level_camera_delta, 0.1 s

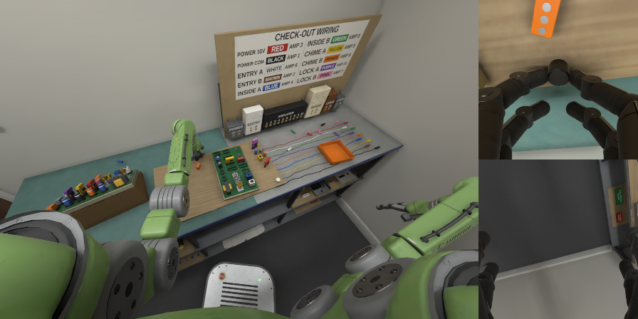R 565 593 161, 0 100 0, -12 0 99, 126, tips 18 -74 147, 18 74 147, -18 74 147, -18 -74 147. L -243 683 573, -5 96 27, -98 0 -18, 18, tips 18 17 147, 18 -17 147, -18 -16 147, -18 17 146. Base. Camera 719, 0 79 62, 100 0 0

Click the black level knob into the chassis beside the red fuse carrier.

R500500500500500500500m500500500 L501503500500500500484t500489495i500517492m500515493r500486494
